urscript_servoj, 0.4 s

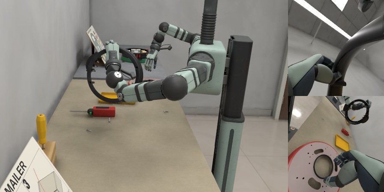R joints 130 91 69 109 84 -31 -135, 354 -380 123, -1 -5 -100, 35 93 -5, 48, tips 13 9 104, 18 70 105, 3 69 105, -11 70 102. L joints 93 77 68 110 -56 -33 -72, 460 206 346, 37 -93 -4, -1 4 -100, 0, tips 13 -35 103, 17 -45 104, 4 -46 104, -11 -43 101. Torso joints 678. Base. Camera 117 1539 611, 14 -93 -33, -99 -16 5
servoj([2.2702, 1.5885, 1.2094, 1.8955, 1.4743, -0.5444, -2.3505]) # right
rq_move(102) # right
set_thumb([0.013, 0.009, 0.104]) # right
set_index([0.018, 0.070, 0.105]) # right
set_middle([0.003, 0.069, 0.105]) # right
set_ring([-0.011, 0.070, 0.102]) # right
servoj([1.6241, 1.3476, 1.1902, 1.9141, -0.9844, -0.5814, -1.2552]) # left
rq_move(255) # left
set_thumb([0.013, -0.035, 0.103]) # left
set_index([0.017, -0.045, 0.104]) # left
set_middle([0.004, -0.046, 0.104]) # left
set_ring([-0.011, -0.043, 0.101]) # left
set_torso([0.678])
set_base([0.000, 0.000, 0.0000])

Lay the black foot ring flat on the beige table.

servoj([2.2698, 1.5896, 1.2091, 1.8955, 1.4744, -0.5442, -2.3519]) # right
set_middle([0.003, 0.070, 0.105]) # right
servoj([1.6318, 1.3340, 1.1843, 1.9374, -0.9659, -0.5490, -1.2919]) # left
set_thumb([0.014, -0.056, 0.092]) # left
set_index([0.016, -0.028, 0.095]) # left
set_middle([0.004, -0.043, 0.102]) # left
set_ring([-0.010, -0.039, 0.099]) # left
set_base([0.000, 0.000, 0.0002])
